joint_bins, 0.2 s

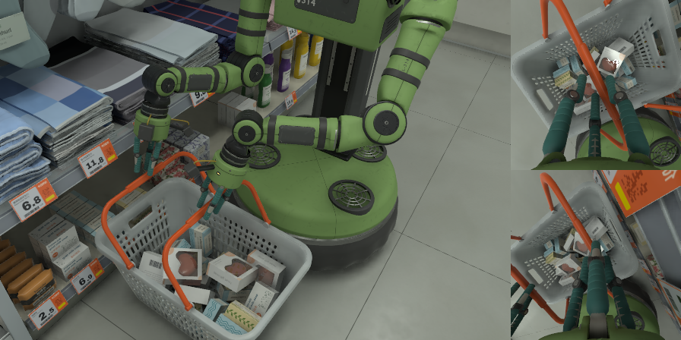R joints 8 -3 13 101 -1 -88 -11, 484 -269 403, 35 -1 -94, -4 -100 -1, 24. L joints 38 7 -68 79 -155 69 64, 495 -59 390, 35 -21 -91, -4 -98 21, 34. Torso joints 396. Camera 1073 401 1149, -65 -38 -65, -54 84 5

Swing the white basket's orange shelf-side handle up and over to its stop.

131 126 137 130 146 119 127 60 128 128 128 128 128 128 128 86 128
